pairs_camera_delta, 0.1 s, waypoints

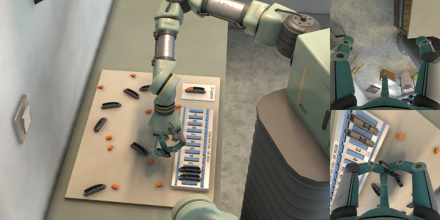R 0 125 1595, 1 83 56, -99 -8 14, 12, tips 0 -12 131, 15 7 133, -13 4 132. L 57 354 1065, 1 70 71, -31 -68 67, 142, tips 0 82 147, 71 -41 147, -71 -41 147. Base. Camera 2113, -1 -70 -71

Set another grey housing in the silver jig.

R: position x=+93 y=+16 z=+0 rotation rx=-2.2 ry=-1.2 rz=-1.9 grip=-12 thumb thumb_x=+0 thumb_y=+0 thumb_z=+0 index index_x=-6 index_y=-2 index_z=-4 middle middle_x=+7 middle_y=+0 middle_z=-3 | L: position x=+0 y=+0 z=+0 | base forward=+0 left=+0 turn_left=+0.0
